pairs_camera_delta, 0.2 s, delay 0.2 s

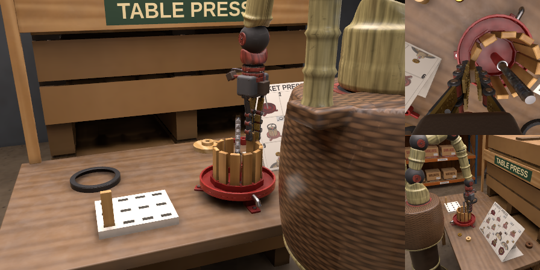R 146 -3 1109, 2 94 33, -66 26 -70, 10. Base. Camera 526, -2 -95 -32

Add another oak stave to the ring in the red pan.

position x=+0 y=+17 z=+6 rotation rx=+0.3 ry=+0.2 rz=+0.3 grip=-10 | base forward=+0 left=+0 turn_left=+0.0
